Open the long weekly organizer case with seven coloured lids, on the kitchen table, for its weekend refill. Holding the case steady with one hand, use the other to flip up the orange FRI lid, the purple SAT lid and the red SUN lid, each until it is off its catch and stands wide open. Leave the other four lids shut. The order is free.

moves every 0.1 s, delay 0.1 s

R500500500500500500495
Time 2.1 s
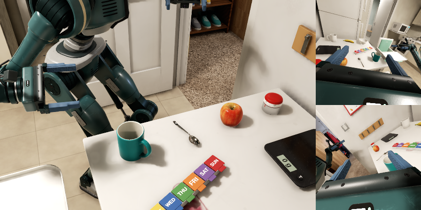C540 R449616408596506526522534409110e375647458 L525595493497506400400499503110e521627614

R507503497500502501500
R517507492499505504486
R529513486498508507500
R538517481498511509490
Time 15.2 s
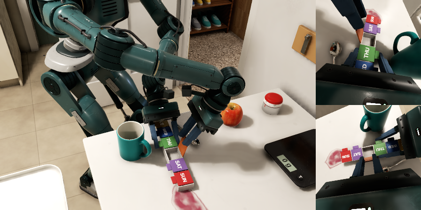C540 R520656396451586488476500597024e475589405 L510671405521560423403500474055e514630520

R501501500500500499506
hold
hold
R499501497501500499504
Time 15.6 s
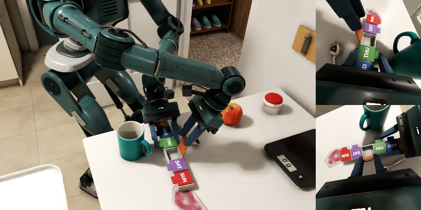C540 R520656397451587488476500597029e475589405 L510671405521560423403500474055e514630520

R490500494502500496500
R480501489502499493505
R476511478502499491500
R479523470502500492500
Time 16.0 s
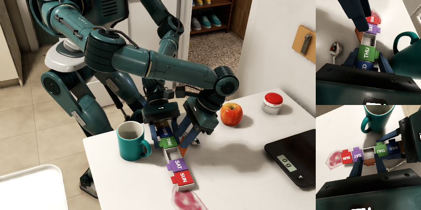C540 R515656394458590489475500597034e464587398 L510671405521560423403500474055e514630520

R484526470502500493500
R489522477502500495500
R494518485501500497500
R498516493
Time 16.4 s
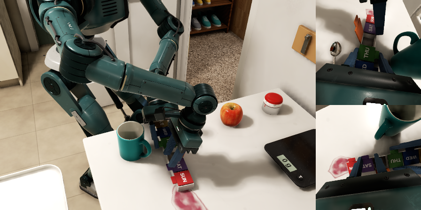C540 R508666383466594491475500597034e457591394 L510671405521560423403500474055e514630520

R500511498
hold
hold
R501502500501500500497
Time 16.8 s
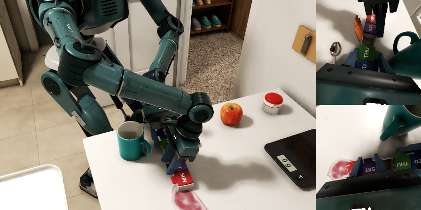C540 R508669382467594491475501597034e457592394 L510671405521560423403500474055e514630520

hold
hold
hold
R501501500500499500481
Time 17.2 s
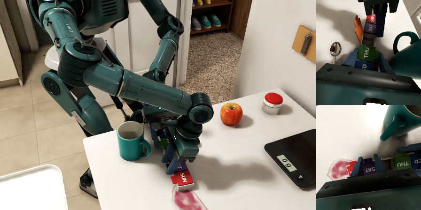C540 R508669382467594491475500597032e457592394 L510671405521560423403500474055e514630520

hold
R501501502501500500500
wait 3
R501498501
R501494500
R501489500
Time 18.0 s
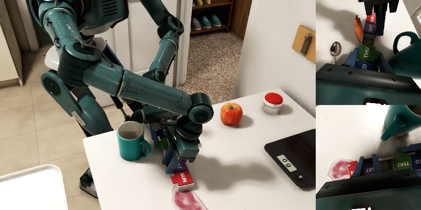C540 R508669381467594491475501597023e456592394 L510671405521560423403500474055e514630520

R503484500500500501500
R507481501499499502500
R510484502
R514484503500500502500
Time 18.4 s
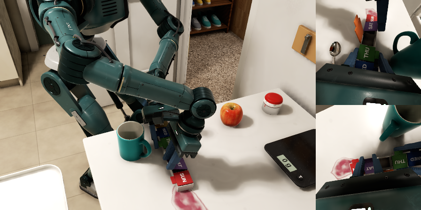C540 R509663381465593490475500597023e458590394 L510671405520560423403500474055e514630520

R519484504500500503500
R523488505499500503500
R524492506499499502500
R522498505500499501500
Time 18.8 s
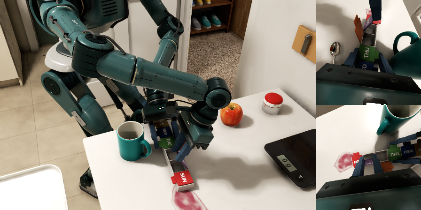C540 R516656383460591490475500597024e468588400 L510671405521560423403500474055e514630520

R519501504500500501500
R513503502
R508503501500500500504
hold
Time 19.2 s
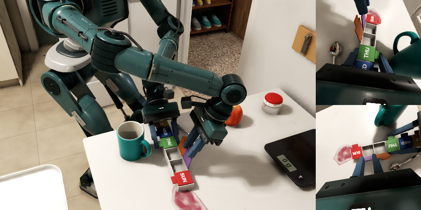C540 R523656385459590489475500597023e474589404 L510671405521560423403500474055e514630520

R502502499500500500510
R501501499500500500507
R498501499
R488500495501500498500
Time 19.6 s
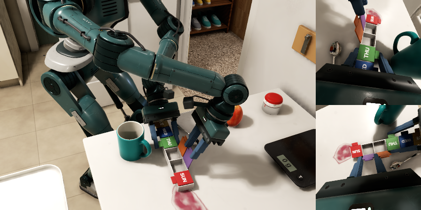C540 R524656385459591489475500597030e474590405 L510671405521560423403500474055e514630520

R479501488502500496504
R476510477502500495500
R479522470501500496500
R484526471501500497500
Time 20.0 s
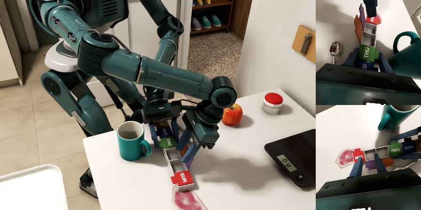C540 R515658379464593490475500597034e463590397 L510671405521560423403500474055e514630520

R488523476501500497500
R494519486
R497516494
R501509499 L501512502
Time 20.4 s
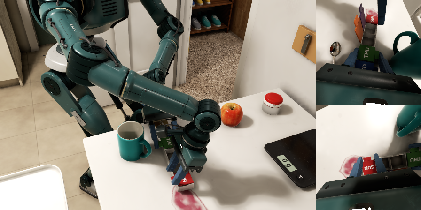C540 R511667371467594491475500597034e461593396 L510671405521560423403500474055e514630520

hold
R501503500
R501503500500500500497
R501502500
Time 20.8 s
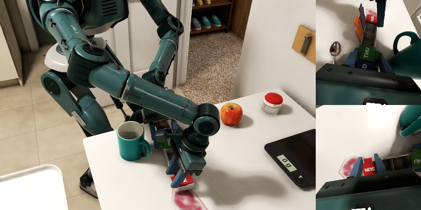C540 R511668371467594491475501597034e461594396 L510671405521560423403500474055e514630520

hold
R502501500501500500481
hold
R501501502
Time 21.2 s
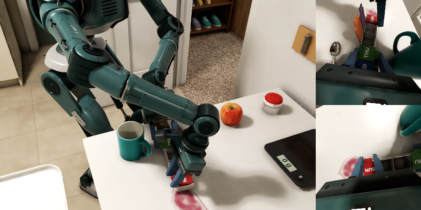C540 R511669370467594491475501597023e461594396 L510671405521560423403500474055e514630520

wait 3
R501498501
R501494500
R501490500
R503485500500499501500
R506484501500499502500
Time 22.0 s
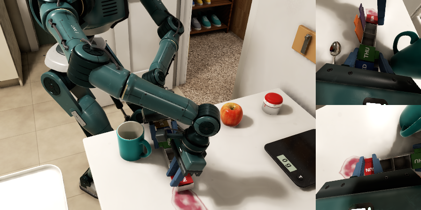C540 R511666370467594491475500597023e461593396 L510671405521560423403500474055e514630520

R509484502500500503504
R514483503500500502500
R519484504499500502500
R523488505499499502500
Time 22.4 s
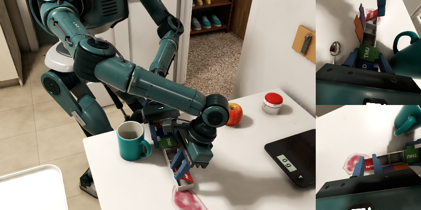C540 R514660371463592491475500597024e465591398 L510671405521560423403500474055e514630520

R524493505499499503500
R521498505
R518502503500500501500
R512503502
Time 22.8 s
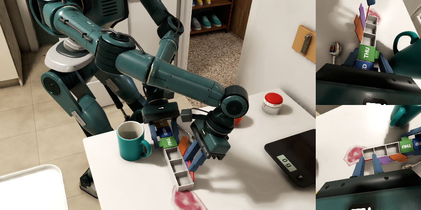C540 R523655374460591489475500597023e477592407 L510671405521560423403500474055e514630520

R507503501
R503503500
R502502499500500500510
R501502499500500500507
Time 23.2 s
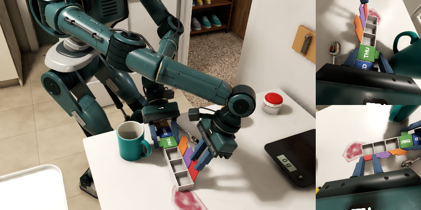C540 R526656374459591489475500597023e482594412 L510671405521560423403500474055e514630520

hold
hold
R501500499500500500506
R502497500
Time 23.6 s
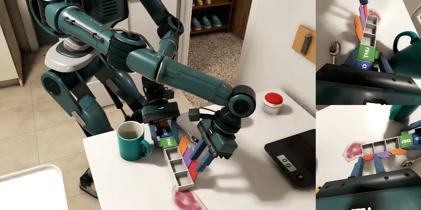C540 R526656374459591489475501597030e482594412 L510671405521560423403500474055e514630520

R503494500
R503501500
R502509499
R500509499
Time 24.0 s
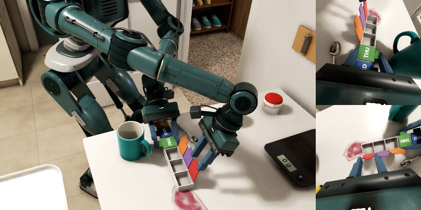C540 R527655375460591489475501597036e483594413 L510671405521560423403500474055e514630520

R500504499
hold
R501502499501500501495
hold
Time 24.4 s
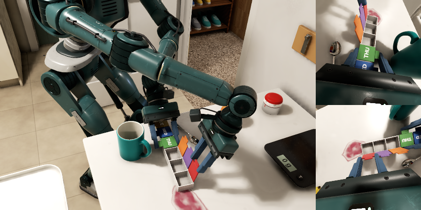C540 R527656374459591489475501597036e484595414 L510671405521560423403500474055e514630520

hold
hold
R500501499500500500482
hold
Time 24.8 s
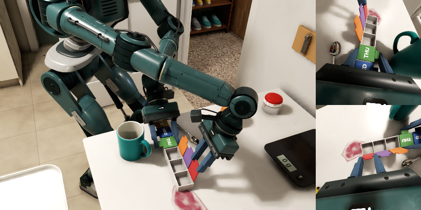C540 R527657374459591490475500597031e485596415 L510671405521560423403500474055e514630520

hold
hold
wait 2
R500500499 L501503501499499500500
L501496501497499499504e504501505
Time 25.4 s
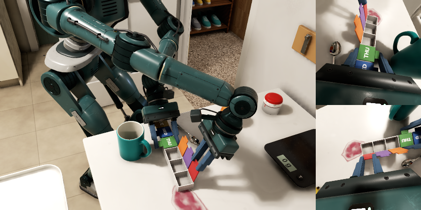C540 R527657375459590490475500597023e484595414 L510671405521560423403500474055e514630521

R499500500 L501493501497500499500e506499504
L501492501497500500511e505498503
L501494500
R500501500
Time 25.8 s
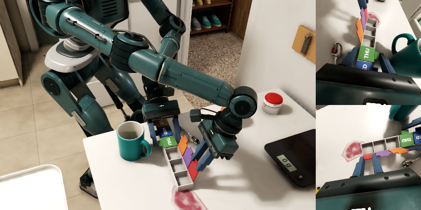C540 R527656374459591489475500597023e483595413 L510669405521558421403499474067e516630522

hold
L499499501
L498490505
L498479510
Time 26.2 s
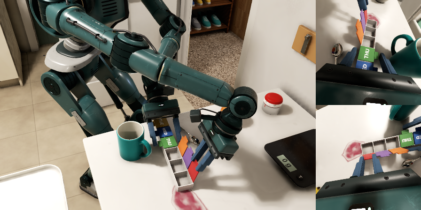C540 R527657374459590489475500597023e483595413 L510667406521557421403500474067e517629522

L498468518
R500498501 L499465525500499500504
R501487501 L502467534
R502475503500499500500 L504472540501498500503
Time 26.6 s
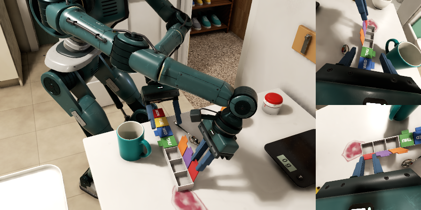C540 R527656375459590489475500597023e483595413 L509655414522557421404499473071e522628527

R509474513500494500500 L507476544501498500500e523495531
R516480523500489500500 L507478544500498500500e522494532
R523488532501486500500 L508480544500498500500e519494532
R525493535501485500500 L507481541500498500503e515494530
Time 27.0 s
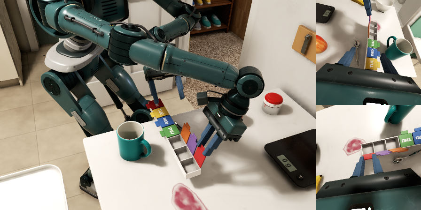C540 R533646383461591484462500593023e484588413 L512644435524557422404500471074e534625543

R526496537501484500500 L505485532500498500500
R527496537501484500500 L504489523
R527497535501484500500 L502495512
R526498533500483500500
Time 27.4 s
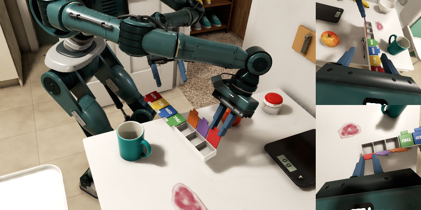C540 R545644398466591476442500581023e490586422 L514638445525557422405500469077e537624551

R525499531500482500500
R525500530500482500500
R525500529501482500500
R525501528501482500500
